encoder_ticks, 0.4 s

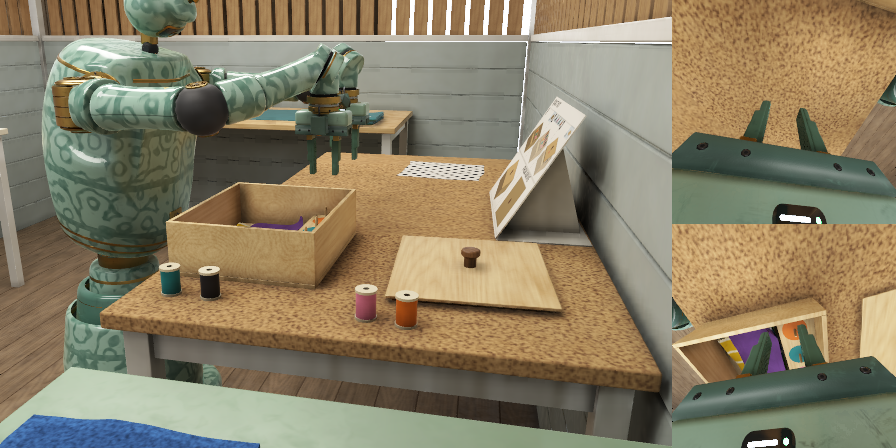R joints 105 20 -77 83 135 -129 19, 568 -89 943, 0 0 -100, 100 0 0, 38. L joints 104 21 -75 84 135 -131 20, 568 91 943, 1 0 -100, -100 0 -1, 38. Torso joints 203. Base. Camera 909 -1309 1202, -24 93 -29, 97 25 0
3241,2281,1172,2997,3584,577,2267,38,3227,2287,1193,3005,3581,559,2278,38,203,0,0,2048

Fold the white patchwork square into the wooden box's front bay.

3242,2281,1172,2996,3584,577,2267,38,3228,2286,1193,3003,3581,558,2278,38,203,22,122,2046
